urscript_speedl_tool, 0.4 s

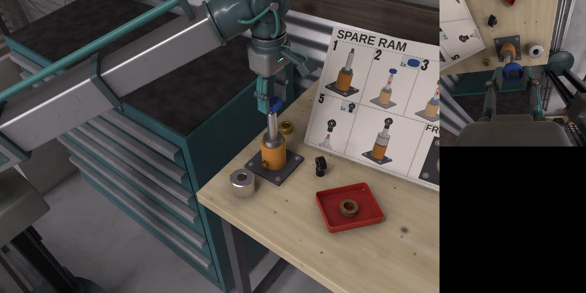R 40 537 665, 0 100 -1, -73 -1 -69, 39. Base. Camera 1646, -9 70 71, 99 13 0

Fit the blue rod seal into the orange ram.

speedl(in_tool([-0.016, -0.015, 0.035, 0.00, 0.00, 0.00]), a=5)
rq_move(255)
set_base([0.000, 0.000, 0.000])
